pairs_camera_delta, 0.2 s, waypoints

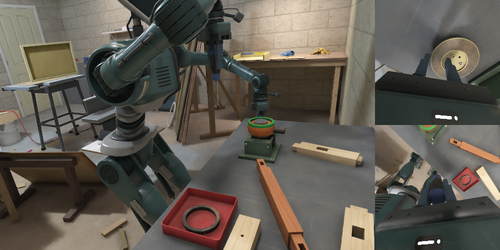R 89 -191 776, 10 93 34, 48 26 -84, 28. L 350 -4 1179, 10 93 36, -6 37 -93, 38. Base. Camera 1227, -10 -93 -34

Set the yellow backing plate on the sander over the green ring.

R: position x=+0 y=+0 z=+0 grip=-27 | L: position x=+0 y=+4 z=+1 rotation rx=+0.0 ry=+0.1 rz=-0.1 | base forward=+0 left=+0 turn_left=+0.0
